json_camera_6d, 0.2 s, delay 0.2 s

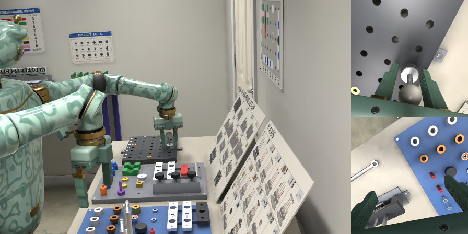R -185 173 1031, 5 96 27, 30 -28 91, 110. L -23 111 1756, 6 96 27, 99 -10 11, 37. Base. Camera 599, -6 -96 -27
{"right": {"position": [-0.185, 0.173, 1.031], "rotation": [-0.951, -0.034, 0.307, 0.304, -0.275, 0.912], "gripper": 0.110}, "left": {"position": [-0.023, 0.111, 1.756], "rotation": [-0.131, -0.265, 0.955, 0.989, -0.096, 0.109], "gripper": 0.037}, "base": [0.000, 0.000, 0.000]}

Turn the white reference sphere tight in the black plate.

{"right": {"position": [-0.185, 0.173, 1.030], "rotation": [-0.951, -0.033, 0.307, 0.304, -0.275, 0.912], "gripper": 0.110}, "left": {"position": [-0.024, 0.110, 1.757], "rotation": [-0.857, -0.087, 0.507, 0.510, -0.267, 0.817], "gripper": 0.037}, "base": [0.000, 0.000, 0.000]}
